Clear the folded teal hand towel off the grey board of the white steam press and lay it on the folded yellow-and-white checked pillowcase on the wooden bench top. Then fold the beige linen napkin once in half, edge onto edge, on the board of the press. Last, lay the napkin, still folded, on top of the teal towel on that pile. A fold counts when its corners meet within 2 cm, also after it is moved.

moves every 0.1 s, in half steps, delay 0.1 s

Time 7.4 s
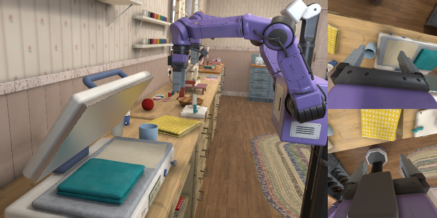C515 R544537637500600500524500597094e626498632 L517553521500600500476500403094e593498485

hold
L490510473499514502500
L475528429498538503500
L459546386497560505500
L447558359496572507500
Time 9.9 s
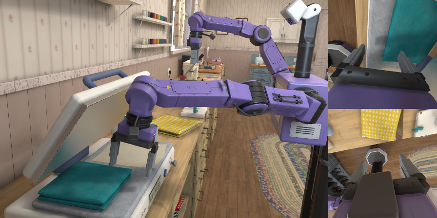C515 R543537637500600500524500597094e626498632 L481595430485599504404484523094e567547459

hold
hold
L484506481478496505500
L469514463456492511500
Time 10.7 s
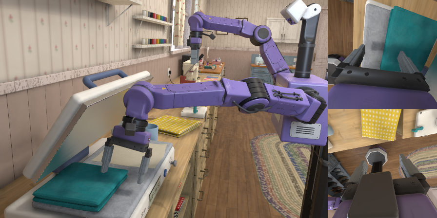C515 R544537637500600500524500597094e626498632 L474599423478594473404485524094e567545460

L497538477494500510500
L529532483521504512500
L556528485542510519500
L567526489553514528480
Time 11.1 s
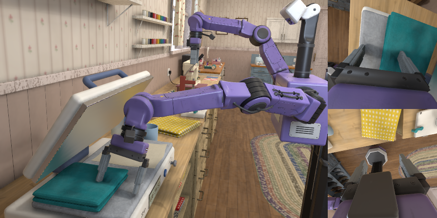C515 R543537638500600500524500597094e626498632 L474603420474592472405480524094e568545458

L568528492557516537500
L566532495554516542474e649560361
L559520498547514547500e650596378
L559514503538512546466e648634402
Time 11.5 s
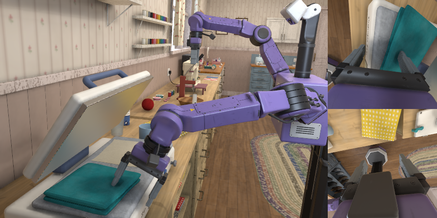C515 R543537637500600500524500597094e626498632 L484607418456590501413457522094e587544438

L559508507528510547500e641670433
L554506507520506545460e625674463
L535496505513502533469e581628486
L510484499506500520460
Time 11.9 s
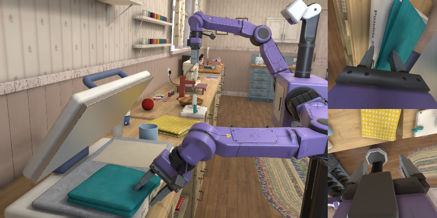C515 R544537637500600500524500597094e626498632 L493607419434573516429432517030e612571424

L490476501502500508490
L479474504500500500495
L481476505498500499495
L486474503500500500500
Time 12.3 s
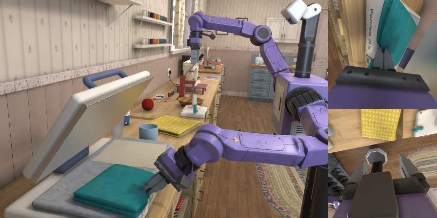C515 R544537637500600500524500597094e626498632 L491604420431571517431429517005e611570424

L486452503501500503500
L479418504501500505500
L470386507501500505490
L466366510501500505500
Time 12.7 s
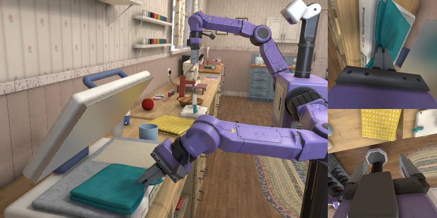C515 R543537637500600500524500597094e626498632 L488594420430569517432428516003e609566424

L462356512500500507500
L463358511500500507500
L472392509501500505500
L484434507
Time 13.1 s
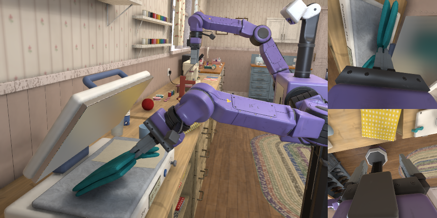C515 R543537637500600500524500597094e626498632 L483576421428568517434426516003e605557426

L493470503
hold
hold
hold
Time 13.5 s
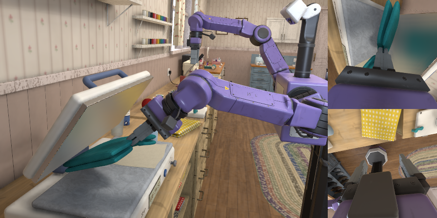C515 R543537637500600500524500597094e626498632 L482570422428567518435426516002e602552427

hold
hold
hold
hold
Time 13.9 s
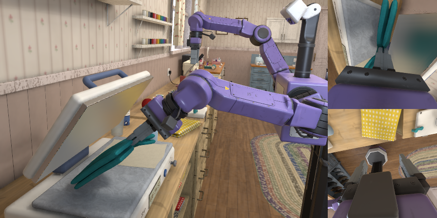C515 R543537637500600500524500597094e626498632 L482570422428567517435426516003e602552427

hold
hold
hold
hold
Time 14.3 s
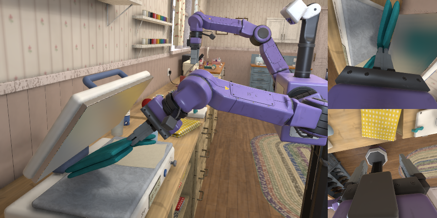C515 R543537637500600500524500597094e626498632 L482570422428567517435426516002e602552427

hold
hold
hold
hold
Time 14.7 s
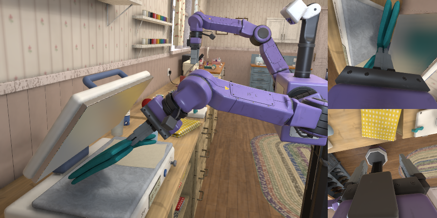C515 R543537637500600500524500597094e626498632 L482571422428567517435426516002e602552427

hold
hold
hold
hold
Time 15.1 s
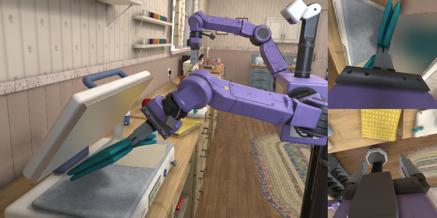C515 R543537637500600500524500597094e626498632 L482570422428567517435426516002e602552427

hold
hold
hold
hold
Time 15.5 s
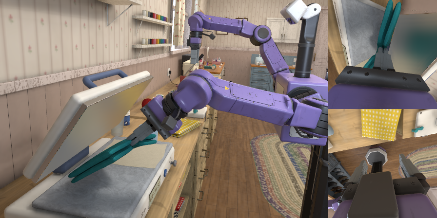C515 R543537637500600500524500597094e626498632 L482570422428567517435426516002e602552427

hold
hold
hold
hold
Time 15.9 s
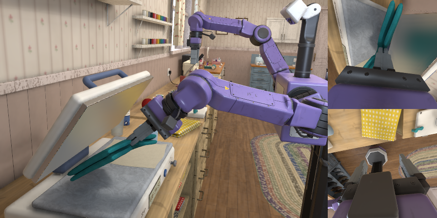C515 R543537637500600500524500597094e626498632 L482570422428567517435426516002e602552427

hold
hold
hold
hold
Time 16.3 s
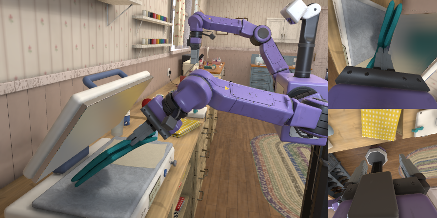C515 R543537637500600500524500597094e626498632 L482570422428567517435426516002e602552427

hold
hold
hold
hold
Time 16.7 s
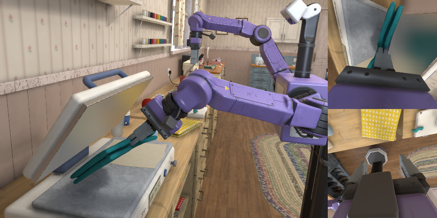C515 R543537637500600500524500597094e626498632 L482570422428567517435426516002e602552427

hold
hold
hold
hold
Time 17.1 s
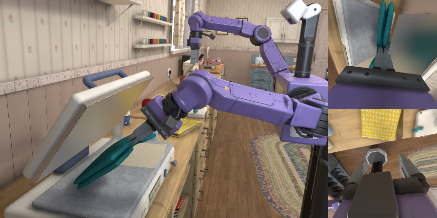C515 R543537637500600500524500597094e626498632 L482570422428567517435426516002e602552427

hold
hold
hold
hold
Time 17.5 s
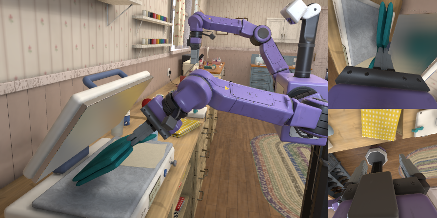C515 R543537637500600500524500597094e626498632 L482570422428567517435426516002e602552427

hold
hold
hold
hold
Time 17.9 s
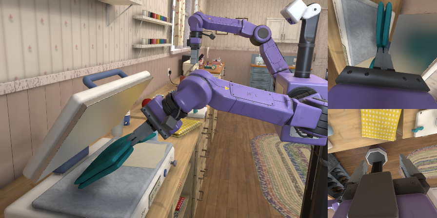C515 R543537637500600500524500597094e626498632 L482570422428567517435426516002e602552427

hold
hold
hold
hold
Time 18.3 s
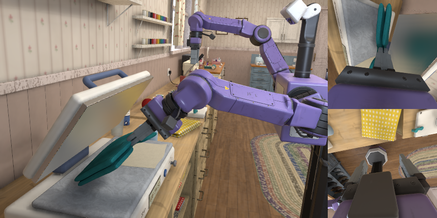C515 R543537637500600500524500597094e626498632 L482570422428567517435426516002e602552427

hold
hold
hold
hold
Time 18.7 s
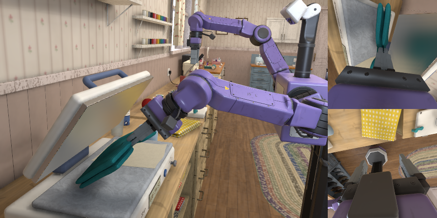C515 R543537637500600500524500597094e626498632 L482570422428567517435426516001e602552427

hold
hold
hold
hold
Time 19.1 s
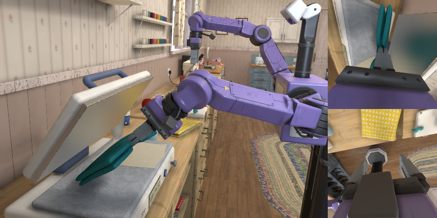C515 R543537637500600500524500597094e626498632 L482570422428567517435426516001e602552427

hold
hold
hold
hold
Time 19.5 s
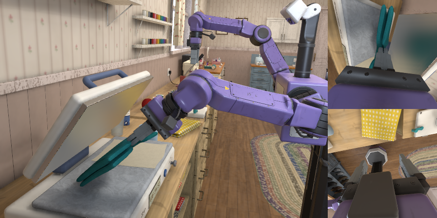C515 R543537637500600500524500597094e626498632 L482570422428567517435426516001e602552427

hold
hold
hold
hold
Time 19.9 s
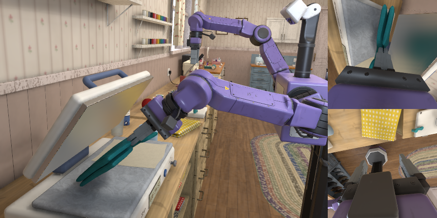C515 R543537637500600500524500597094e626498632 L482570422428567517435426516001e602552427

hold
hold
hold
hold
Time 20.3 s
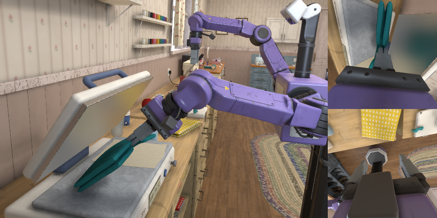C515 R543537637500600500524500597094e626498632 L482570422428567517435426516002e602552427

hold
hold
hold
hold
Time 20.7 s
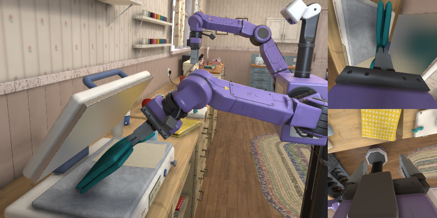C515 R543537637500600500524500597094e626498632 L482570422428567517435426516001e602552427

hold
hold
hold
hold
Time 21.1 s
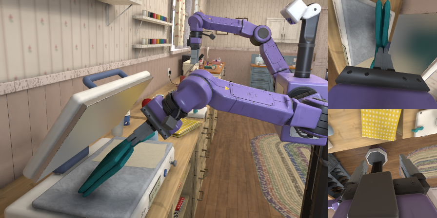C515 R543537637500600500524500597094e626498632 L482570422428567517435426516002e602552427

hold
hold
hold
hold
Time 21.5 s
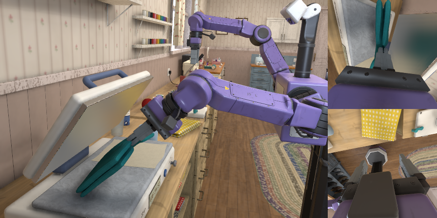C515 R543537637500600500524500597094e626498632 L482570422428567517435426516002e602552427

hold
hold
hold
hold
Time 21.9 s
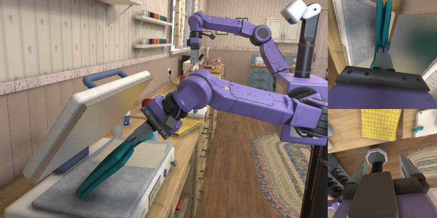C515 R543537637500600500524500597094e626498632 L482570422428567517435426516002e602552427

hold
hold
hold
hold
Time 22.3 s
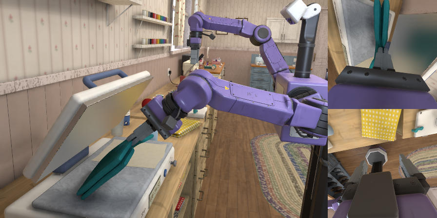C515 R543537637500600500524500597094e626498632 L482570422428567517435426516002e602552427

hold
hold
hold
hold
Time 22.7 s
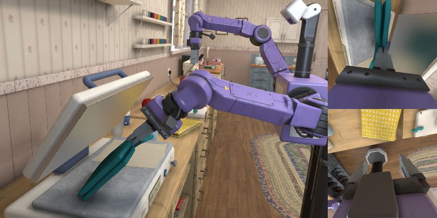C515 R543537637500600500524500597094e626498632 L482570422428567517435426516002e602552427

hold
hold
hold
hold
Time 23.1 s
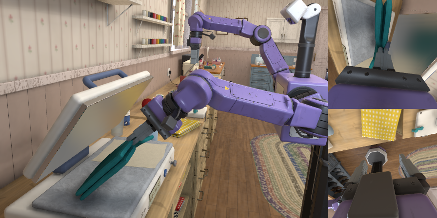C515 R543537637500600500524500597094e626498632 L482570422428567517435426516003e602552427

hold
hold
hold
hold
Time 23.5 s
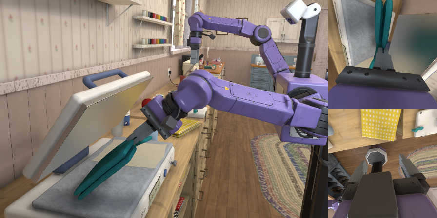C515 R543537637500600500524500597094e626498632 L482570422428567517435426516002e602552427

hold
hold
hold
hold
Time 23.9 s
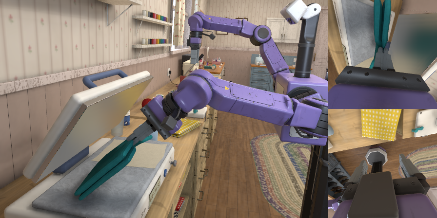C515 R543537637500600500524500597094e626498632 L482570422428567517435426516002e602552427

hold
hold
hold
hold
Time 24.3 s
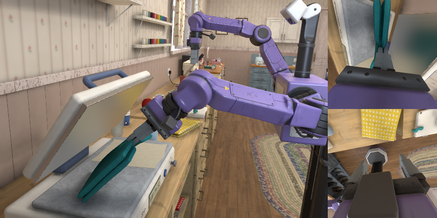C515 R543537637500600500524500597094e626498632 L482570422428567517435426516002e602552427

hold
hold
hold
hold
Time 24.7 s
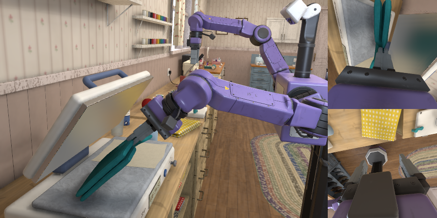C515 R543537637500600500524500597094e626498632 L482570422428567517435426516002e602552427

hold
hold
hold
hold
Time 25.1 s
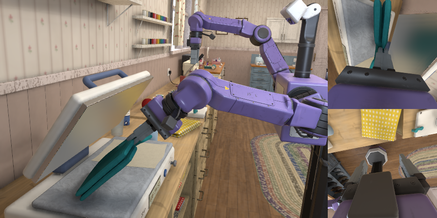C515 R543537637500600500524500597094e626498632 L482570422428567517435426516002e602552427

hold
hold
hold
hold
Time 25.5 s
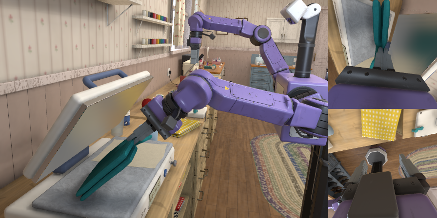C515 R543537637500600500524500597094e626498632 L482570422428567517435426516002e602552427

hold
hold
hold
hold
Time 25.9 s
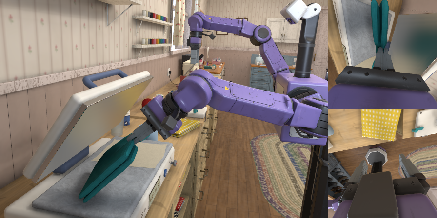C515 R543537637500600500524500597094e626498632 L482570422428567517435426516002e602552427

hold
hold
hold
hold
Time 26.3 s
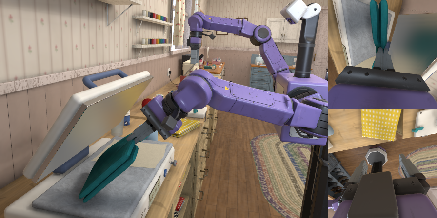C515 R543537637500600500524500597094e626498632 L482570422428567517435426516002e602552427

hold
hold
hold
hold
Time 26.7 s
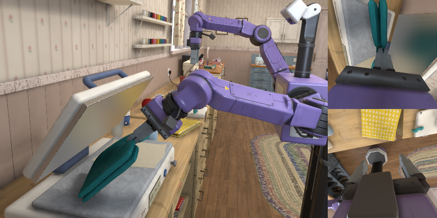C515 R543537637500600500524500597094e626498632 L482570422428567517435426516002e602552427

hold
hold
hold
hold
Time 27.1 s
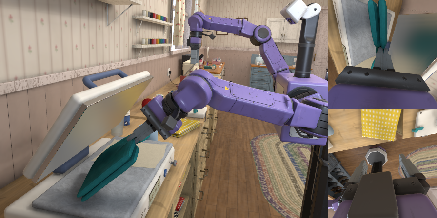C515 R543537637500600500524500597094e626498632 L482570422428567517435426516002e602552427

hold
hold
hold
hold
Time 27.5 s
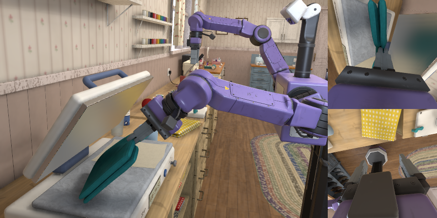C515 R543537637500600500524500597094e626498632 L482570422428567517435426516002e602552427

hold
hold
hold
hold
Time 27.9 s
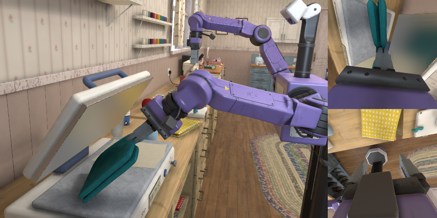C515 R543537637500600500524500597094e626498632 L482570422428567517435426516002e602552427

hold
hold
hold
hold
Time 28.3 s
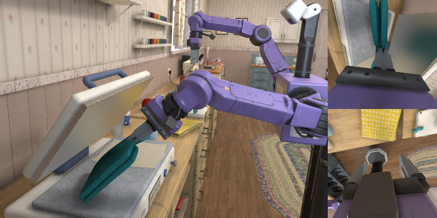C515 R543537637500600500524500597094e626498632 L482570422428567517435426516002e602552427

hold
hold
hold
hold
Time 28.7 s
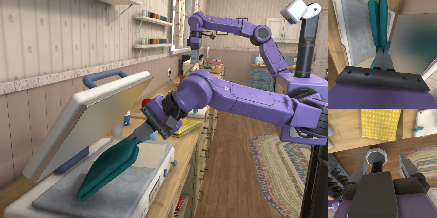C515 R543537637500600500524500597094e626498632 L482570422428567517435426516002e602552427

hold
hold
hold
hold
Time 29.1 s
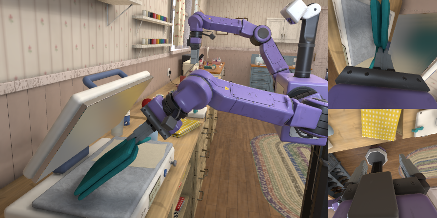C515 R543537637500600500524500597094e626498632 L482570422428567518435426516002e602552427

hold
hold
hold
hold
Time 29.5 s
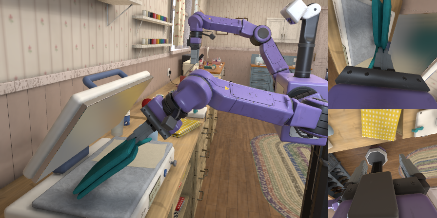C515 R543537637500600500524500597094e626498632 L482570422428567517435426516002e602552427

hold
hold
hold
hold
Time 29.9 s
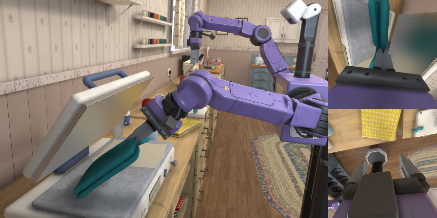C515 R543537637500600500524500597094e626498632 L482570422428567518435426516002e602552427

hold
hold
hold
hold
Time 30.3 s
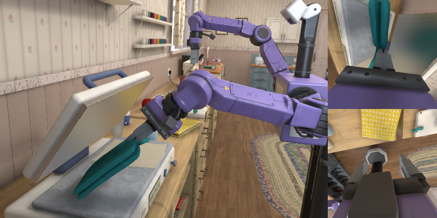C515 R543537637500600500524500597094e626498632 L482570422428567517435426516002e602552427

hold
hold
hold
hold
